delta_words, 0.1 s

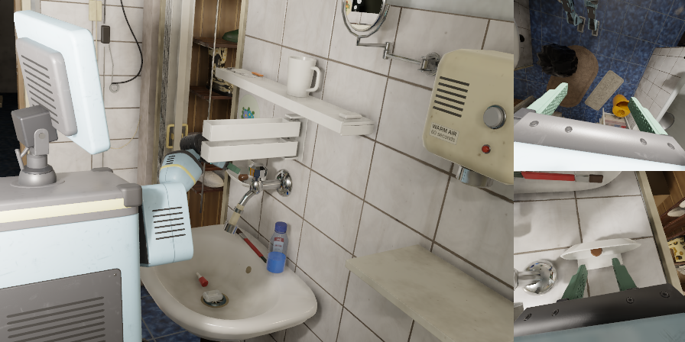R -20 643 1800, 63 53 57, -68 3 73, 46. L -775 370 1145, 0 100 0, -86 0 -50, 110. Camera 1800, 4 34 94, 99 -11 0

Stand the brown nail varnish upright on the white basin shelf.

R right 3 down 3 away 3 tipaway 0 L right 0
